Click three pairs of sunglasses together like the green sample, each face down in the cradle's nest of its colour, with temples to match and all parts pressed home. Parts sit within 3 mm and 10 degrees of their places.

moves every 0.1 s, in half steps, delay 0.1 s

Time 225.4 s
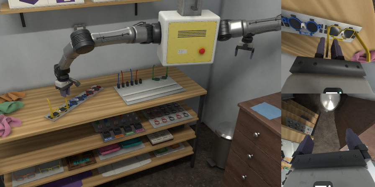C531 R684683687500600500589500455094e712600620 L380712600497600503448500415021e426611559

L549456488500506500500
L571474507498508499500
L587490535498512499500e514474488
L594498565498516499500e497490507
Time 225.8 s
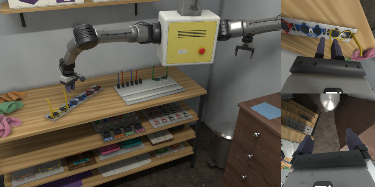C531 R684683687500600500589500455094e712600620 L392704599496600502444500417021e432603552

L597502583498516499500e481500524
L597502592499516497500e472508534
L597502592499516497500e467518540
L598502590499518497500e463526550
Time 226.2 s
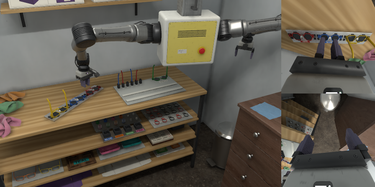C531 R684683687500600500589500455094e712600620 L412704617497600502435499424021e429603556

L598502590501518498500e459530559
L598502590501516498500e456536570
L596500590498516499500e454542587
L598502590498516499500e453544604
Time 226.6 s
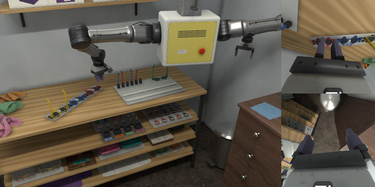C531 R684683687500600500589500455094e712600620 L433704636498600502426500433021e421609568

L597502592499516497500e457548621
L598502590499516497500
L596500590500516500500
L598502590501518498500
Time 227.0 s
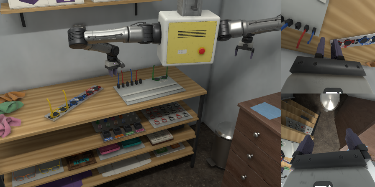C531 R684683687500600500589500455094e712600620 L453705655499600501418499442021e412619593

L595502587499516497500
L591502583498516499500
L579500574500514500500e521528627
L566500559501512498500e525518603
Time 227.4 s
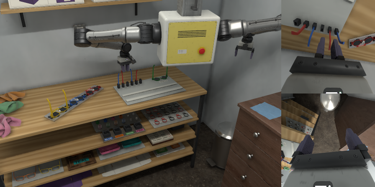C531 R684683687500600500589500455094e712600620 L473705673499600500412499453021e411628624

L547500542499508497500e521510572
L528500525
L513500514500502500500
hold
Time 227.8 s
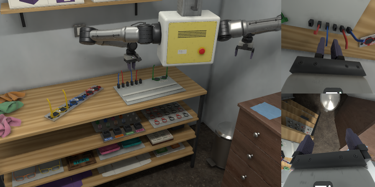C531 R684683687500600500589500455094e712600620 L482705681500600499410500457021e416631641

hold
hold
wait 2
L498510499
L498524499
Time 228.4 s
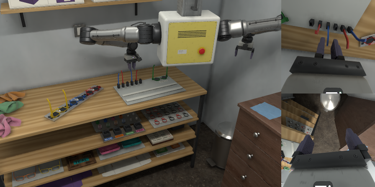C531 R684683687500600500589500455094e712600620 L482705682500600500410500457021e416631642

L498538499
L500546500
L500552500
L500552500
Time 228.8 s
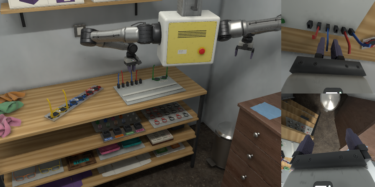C531 R684683687500600500589500455094e712600620 L481712682500600500410500457021e417634643

L500542500
L500528500
L500514500
L500506500
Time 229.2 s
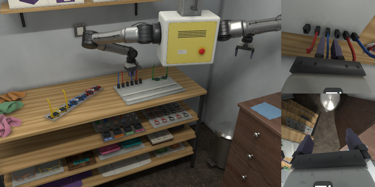C531 R684683687500600500589500455094e712600620 L481721682500600500410500457021e418638644

hold
hold
L500498500500500500479
hold
hold
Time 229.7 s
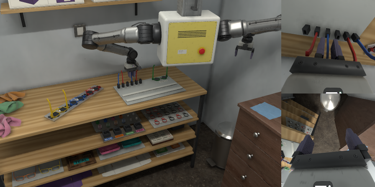C531 R684683687500600500589500455094e712600620 L481722682500600500410500457021e419639644

hold
hold
hold
hold
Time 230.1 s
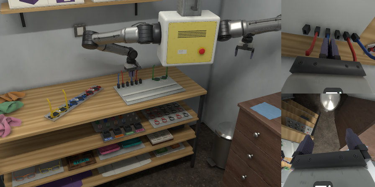C531 R684683687500600500589500455094e712600620 L481722682500600500410500457005e419639644

hold
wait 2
L500492500
L500482500
L500470500
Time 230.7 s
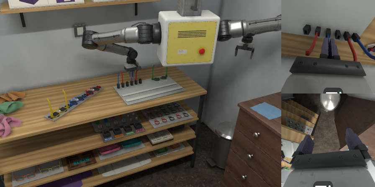C531 R684683687500600500589500455094e712600620 L481721682500600500410500457005e418638644

L500458500
L502448494
L503444488
L499452467500498500500
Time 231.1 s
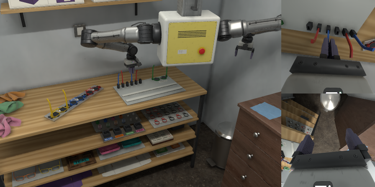C531 R684683687500600500589500455094e712600620 L482713681500600500410500457005e417635642

L488462447500494500500
L465480426500490500500
L439492419500488500500
L415500420500486500500
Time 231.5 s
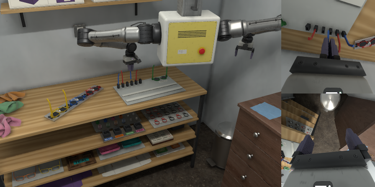C531 R684683687500600500589500455094e712600620 L479705671500600500411500454005e413630631

L398500428499484502500
L389500428499482502500
L390500431500482500500
L390500431502482501500e526454370
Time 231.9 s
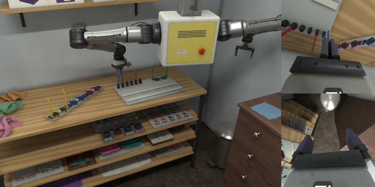C531 R684683687500600500589500455094e712600620 L459704655499600500417500444005e411621600

L390500431501482503500e534460382
L391500429501482503500e538464397
L391500429499482502500e537466414
L390500431500482500500e535468428
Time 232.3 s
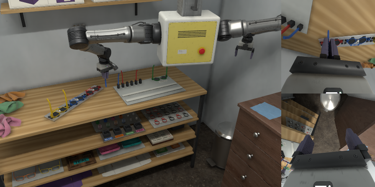C531 R684683687500600500589500455094e712600620 L436704640499600501425500433005e417612575

L390500433502482501500e532476446
L390500431501482503500e528478455
L390500431501482503500e524488465
L396500433501484503500
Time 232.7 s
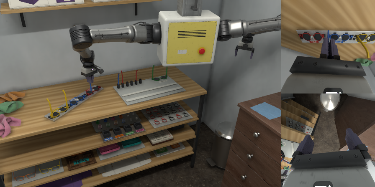C531 R684683687500600500589500455094e712600620 L412704625498600501435500424005e424606562

L403500438500486500500
L416504446500486500500
L431508457499488502500e499514497
L453516469499492502500
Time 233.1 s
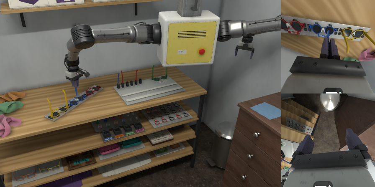C531 R684683687500600500589500455094e712601619 L392705612498600502444500417005e427606559

L469520480
L484520491502498501500
L494514498
L500508500
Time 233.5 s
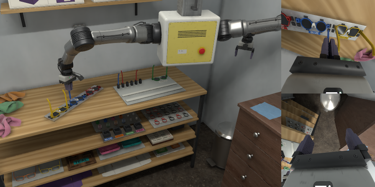C531 R684683687500600500589500455094e712600620 L384708607497600502447500415005e426609560

hold
L500500500
hold
hold
hold
